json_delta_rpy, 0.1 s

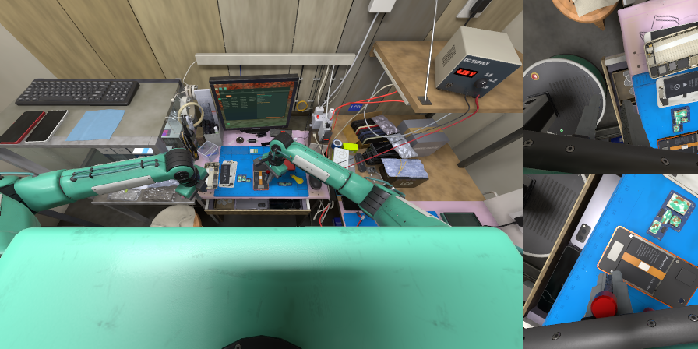R 498 -30 63, -18 20 -96, 77 64 -1, 6. L 394 237 136, 0 1 -100, 91 -42 0, 27. Base. Head 0 60. Camera 120 1 765, 50 0 -87, 0 -100 0

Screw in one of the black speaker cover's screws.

{"right": {"position": {"x": 0.0, "y": -0.6, "z": -0.8}, "rotation": {"roll": -0.2, "pitch": -0.2, "yaw": -7.6}, "grip": 0.00}}
